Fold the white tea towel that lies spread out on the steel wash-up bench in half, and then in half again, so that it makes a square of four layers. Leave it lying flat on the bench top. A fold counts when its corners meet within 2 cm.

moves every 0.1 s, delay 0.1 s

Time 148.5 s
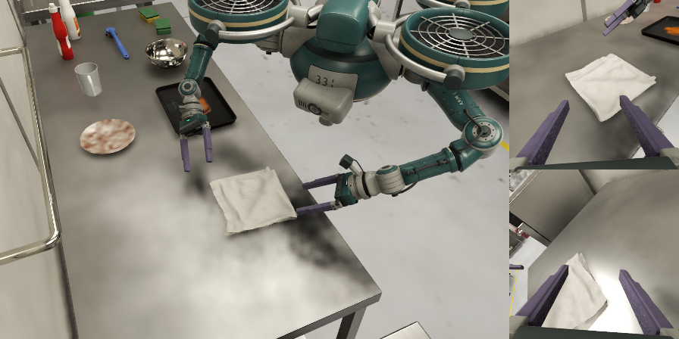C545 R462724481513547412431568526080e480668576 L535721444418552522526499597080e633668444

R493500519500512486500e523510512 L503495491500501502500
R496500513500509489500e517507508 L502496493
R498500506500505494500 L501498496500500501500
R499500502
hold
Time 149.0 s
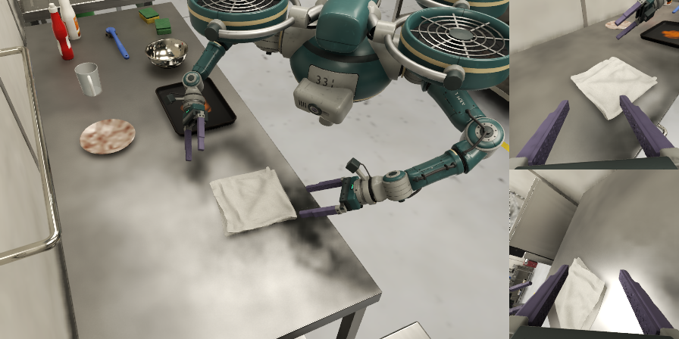C545 R460724489507545411451580536080e487670580 L536719440417550523527500596080e634669445

R500500500500500500500
hold
R503500498500498502480 L498501503500501500480
R510500495500495506500e504505500 L495503509500501499500
R517500492499492512460e509509501 L491506516500502498460
R523502489499489517500e509510500 L488508522500503498500
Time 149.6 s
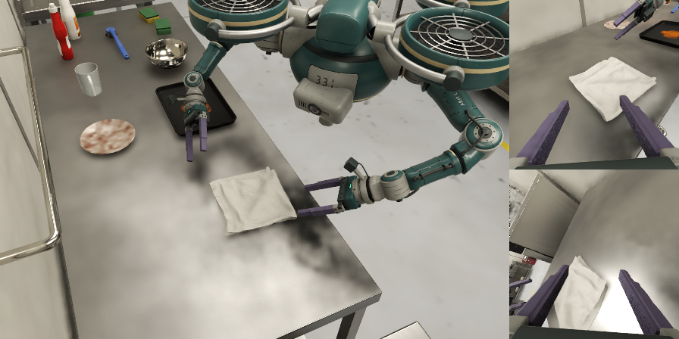C545 R464724487508545411443575533070e489672580 L534720443418551524528500596079e632669444

R526502486500486521460e506509499 L486510525499503498460
R528503484500484522460e504510497 L485511527499503498460
R528504484499484523460e504512495 L486511527499504497460
R526505484499484524460e504514494 L487511525500504497460
R526507482500483523466e503517491 L486511524499504497460
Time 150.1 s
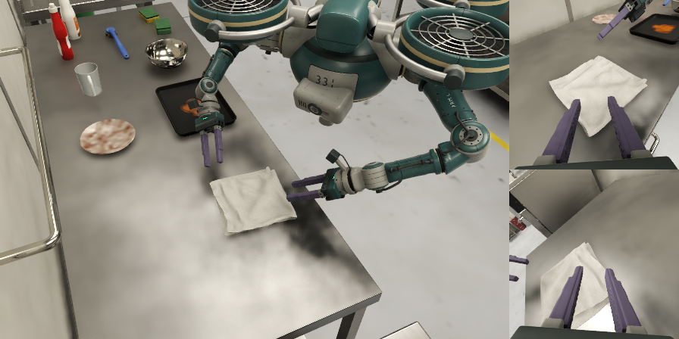C545 R477726479513549414412546513025e491678578 L527726457422555529534500594034e624668440

R528511479500482523500e497518486 L484513527499504497467
R529514476500482522500 L484514528499505497500
R527518476499482522500 L486515527499505496500
R522518480500484519500 L489514521498505496500
R515517486500486516500 L493513514498504497500
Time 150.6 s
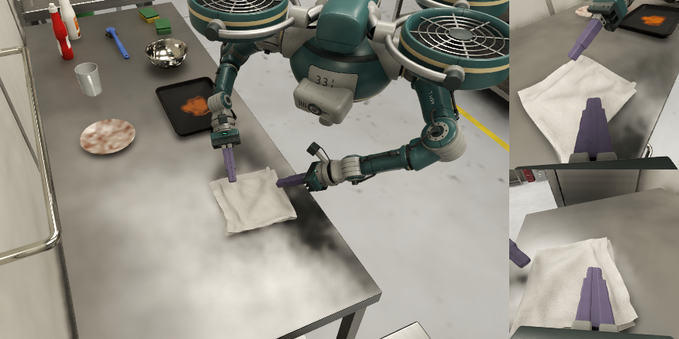C545 R491733467519555419402510484000e489687569 L520733470427560534542500591000e604661437

R510516491500490511500 L496513510499502498500
R506516494 L497514508
R504514496 L498513505
R503513498 L500511503
R502512500 L501509502
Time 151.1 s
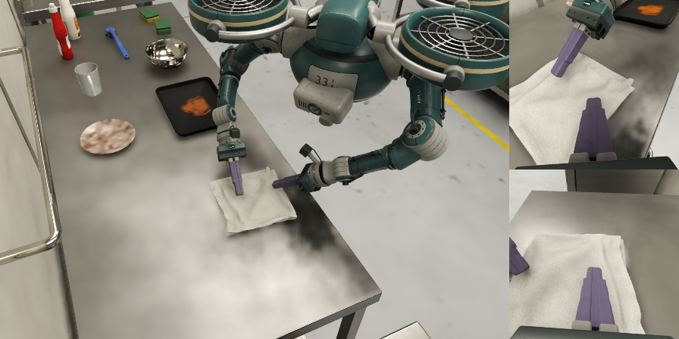C545 R494741464520557420403500475000e488691565 L518739474429561535544500590000e598664438

R501510500 L501509501
R499506500 L502508501
R499504500 L502507500
R500503500 L502506500
L502505501
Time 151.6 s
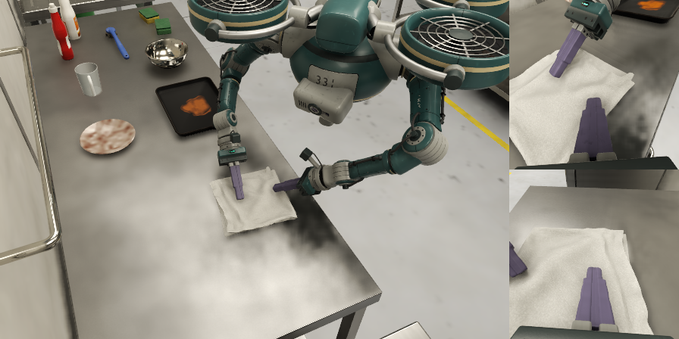C545 R494744464521557420403500475000e489692564 L519743474429561535544500590000e600668439

hold
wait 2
R500502500 L500501500
hold
L502501500
L503501500
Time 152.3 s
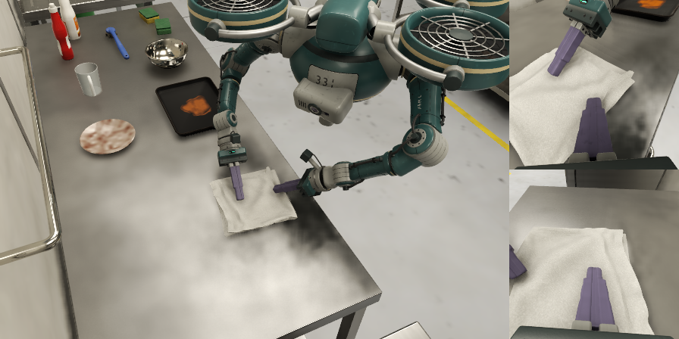C545 R494744464520557420403500475000e489692564 L519744474429561535544500590000e600669439

L504501501
L505501502
L506501502
L506501502
hold
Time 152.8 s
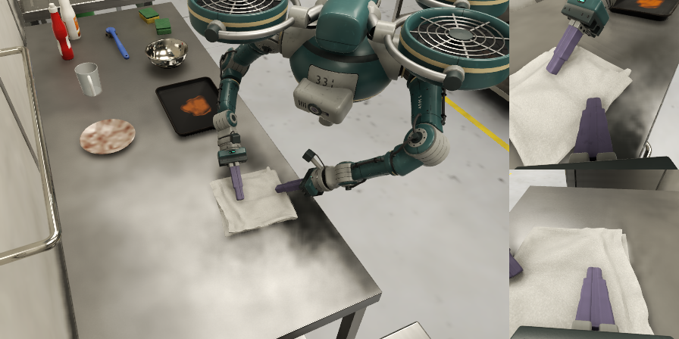C545 R494744464521557420403500475000e488692564 L521744475429561534544500590000e601668439

L503501501
hold
hold
hold
R500503501 L502498502
R500504501501500500500 L502496502
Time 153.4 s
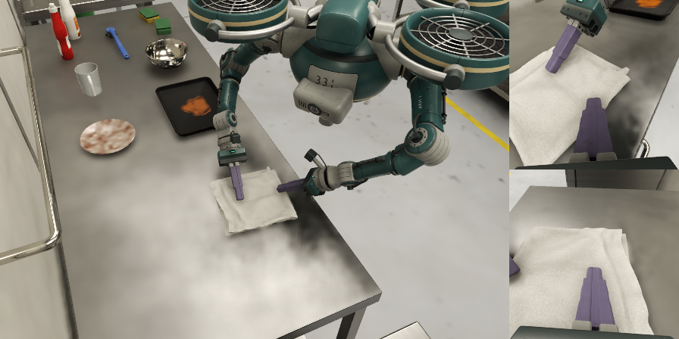C545 R494744464521556420403500475000e488692564 L522744475429561534543500590000e600667439

R500502501 L501493501
R500499501 L500490500
R500495500 L500484501
R499489500501501500500 L500481500500500500520
R495481503501505495500 L501481497501500500500
